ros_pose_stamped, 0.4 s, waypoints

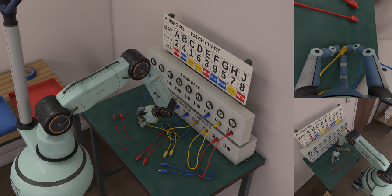R 482 148 779, -15 67 -72, 76 55 35, 23, tips 0 -18 145, 18 10 146, -16 11 146. Base. Camera -317 -1074 2090, 44 64 -63, 82 -57 0
pose: {position: {x: 0.4822, y: 0.1481, z: 0.7786}, orientation: {x: -0.369, y: -0.851, z: -0.301, w: 0.221}}
gripper: {position: 0.0227}
thumb: {thumb_x: 0.0000, thumb_y: -0.0177, thumb_z: 0.1449}
index: {index_x: 0.0177, index_y: 0.0105, index_z: 0.1462}
middle: {middle_x: -0.0163, middle_y: 0.0113, middle_z: 0.1465}
base: {forward: 0.0000, left: 0.0000, turn_left: 0.000}

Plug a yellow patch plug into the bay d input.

pose: {position: {x: 0.4833, y: 0.1511, z: 0.7719}, orientation: {x: -0.369, y: -0.851, z: -0.302, w: 0.219}}
gripper: {position: 0.0151}
thumb: {thumb_x: 0.0000, thumb_y: -0.0159, thumb_z: 0.1461}
index: {index_x: 0.0119, index_y: 0.0073, index_z: 0.1463}
middle: {middle_x: -0.0141, middle_y: 0.0078, middle_z: 0.1464}
base: {forward: 0.0001, left: 0.0002, turn_left: 0.000}
